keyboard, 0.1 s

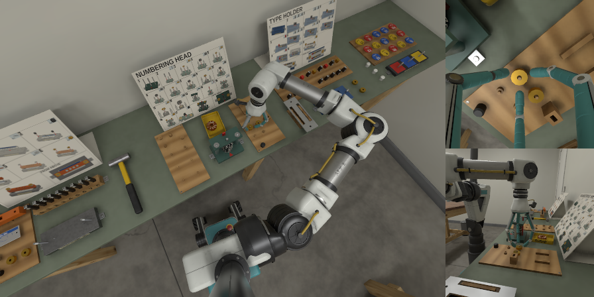R 133 829 439, -1 100 0, 66 1 75, 39, tips 0 -26 200, 22 12 200, -22 13 199. Camera 869, 0 93 36, 100 0 0

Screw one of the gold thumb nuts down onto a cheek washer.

> f4 x1 thumb 0 2 -1 index -2 -1 0 middle 1 -1 0
